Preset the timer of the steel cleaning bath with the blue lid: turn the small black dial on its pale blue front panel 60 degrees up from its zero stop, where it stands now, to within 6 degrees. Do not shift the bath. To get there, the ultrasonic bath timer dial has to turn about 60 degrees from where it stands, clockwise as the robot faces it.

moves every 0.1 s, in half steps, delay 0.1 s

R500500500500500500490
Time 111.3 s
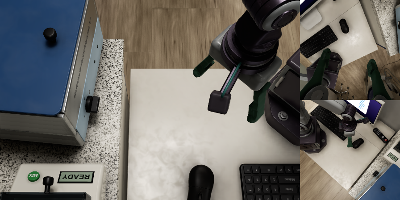C567 R527630307500600499430501572100

R489504501496506507500
R471510504492514519480
R459516505488520527500
R456518505485522527468
R455518507485524527500
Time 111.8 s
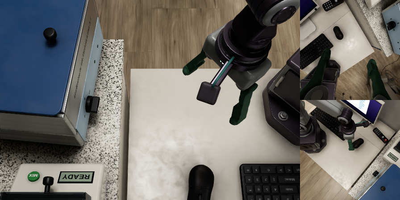C567 R521633308485599493439496579094

R452518507485524527475
R451522505485522527500
R449524507485522524500
R447526507485522524500
R444528507485524527500
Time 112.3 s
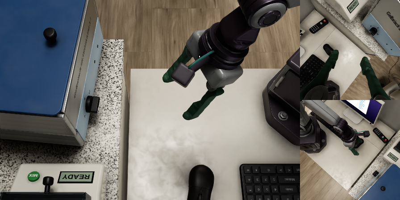C567 R507639309460591485459497591061

R443530509485524527500
R440534509488524527500
R437538509491524526500
R438538511494526526500
R440538512496528526500
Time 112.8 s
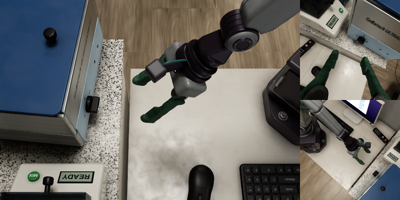C567 R490649312436576488482501598061

R443538512499528526500
R447536510501526527500
R450534510499528526500
R466524506500522518500
R486510501
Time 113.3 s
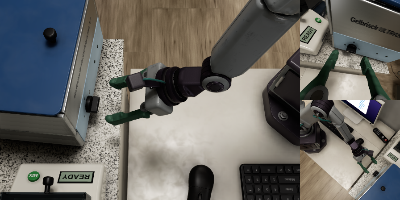C567 R476658315420559507508500600061

hold
hold
R497504500500500500492
R476520503
R458536506500502500492
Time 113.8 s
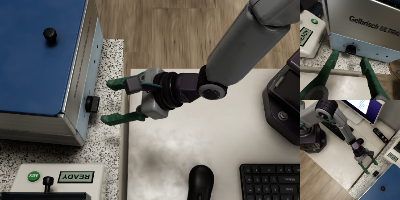C567 R474660316419557509510500599055

R458536506
R469526505
R485514503
hold
hold
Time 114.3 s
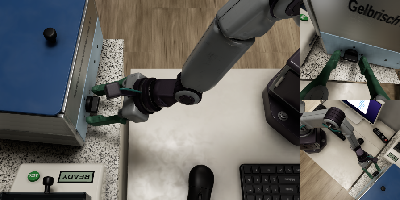C567 R466667317419558509511500599052

R500500500500500500479
hold
hold
hold
R500500500497500500500
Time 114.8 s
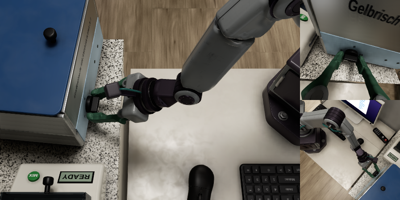C567 R466667317419558509511500599035

R500500497485500503500
R500500497471500504500
R500500497465500504500
R500500497463500503500
R500500497463500503500
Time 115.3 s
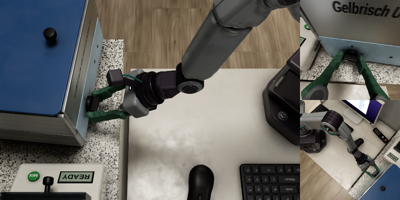C567 R465667316417556497511522597035

R500500497463500503500
R500498497464500506500
R500498497464500506500
R500498497463500503500
R500498497463500503500
